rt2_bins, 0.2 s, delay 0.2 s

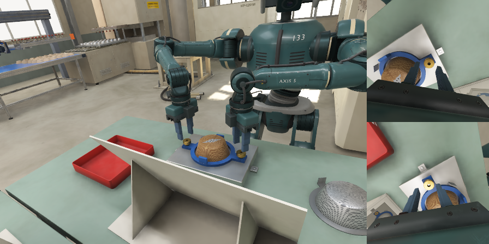R 487 -241 93, 1 1 -100, -96 27 0, 41. L 482 -39 93, 0 -1 -100, 67 74 -1, 41. Base. Camera 1037 129 478, -74 -50 -45, -51 85 -11

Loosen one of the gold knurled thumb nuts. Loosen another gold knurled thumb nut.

0 128 128 117 128 128 119 159 128 129 116 128 128 119 163 128 128 128
